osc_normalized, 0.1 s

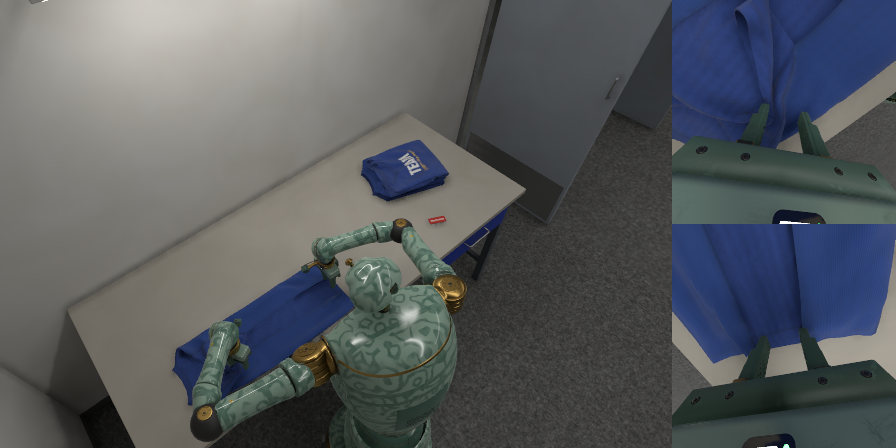R 481 6 835, -6 -2 -100, 99 15 -7, 42. L 323 436 851, -8 -2 -100, -76 -65 7, 42. Base. Camera -379 385 2342, 57 -28 -77, -47 -88 -3

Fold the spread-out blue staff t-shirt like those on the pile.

[-0.020, -0.010, 0.054, 0.007, -0.031, -0.050, 0.19, 0.035, -0.018, 0.066, 0.012, -0.044, -0.056, 0.19, 0.000, 0.000, 0.000]
